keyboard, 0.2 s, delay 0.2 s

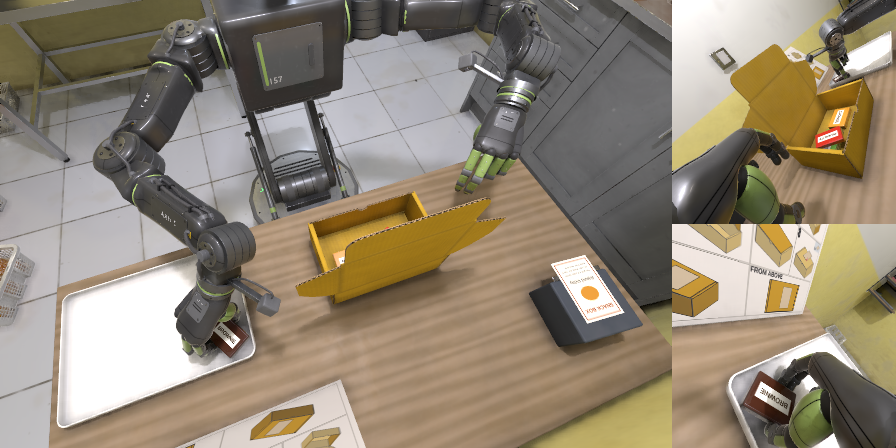R -214 609 85, 0 100 -1, -64 -1 -77, 45, tips 15 15 124, 24 75 125, 7 76 125, -10 40 59, -21 40 54. L 261 488 359, -14 95 -29, 40 32 86, 57, tips 15 -11 124, 24 -83 125, 7 -83 125, -10 -40 66, -21 -39 59. Base. Camera 1447, 1 89 46, 100 -1 0

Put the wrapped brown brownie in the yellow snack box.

R> a2 r12 w4 x15 ring -1 1 -1 L> x1
